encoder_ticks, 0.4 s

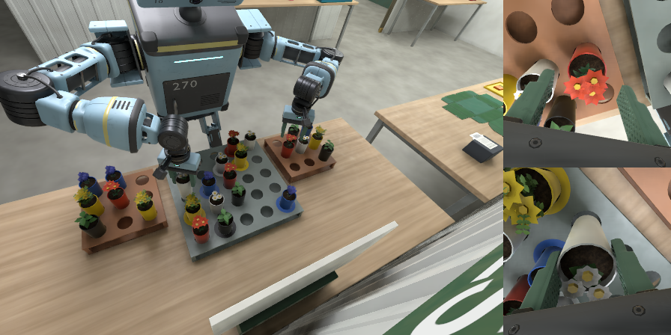R joints 122 39 -108 110 -86 77 -76, 458 -167 101, 0 0 -100, -56 -83 0, 50. L joints 99 63 -77 124 86 -95 25, 405 287 117, 0 0 -100, -57 -82 0, 67. Torso joints 446. Base. Camera 923 -218 708, -55 35 -76, 44 89 10
3441,2488,821,3299,1071,2920,1181,50,3176,2765,1172,3455,3027,971,2335,67,446,0,0,2048

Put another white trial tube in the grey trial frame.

3437,2485,821,3298,1066,2918,1183,46,3171,2772,1170,3456,3023,974,2331,67,446,0,0,2048
